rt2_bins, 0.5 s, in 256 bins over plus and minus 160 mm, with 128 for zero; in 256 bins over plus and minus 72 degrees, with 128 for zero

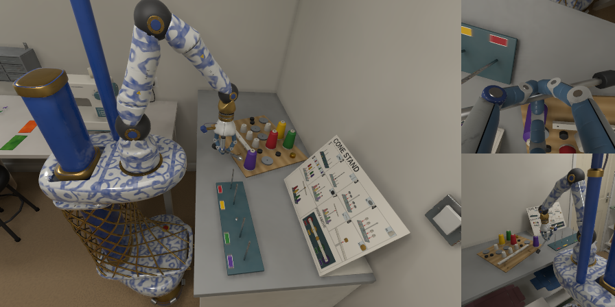R 383 53 982, -1 -13 -99, 22 97 -13, 5, tips 0 -6 145, 6 3 145, -16 8 146. Base. Camera 286 -667 1603, 13 74 -66, 99 -10 9

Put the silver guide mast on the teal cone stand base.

0 122 39 150 99 124 129 244 128 128 128 128 128 128 128 128 128 128 128 128
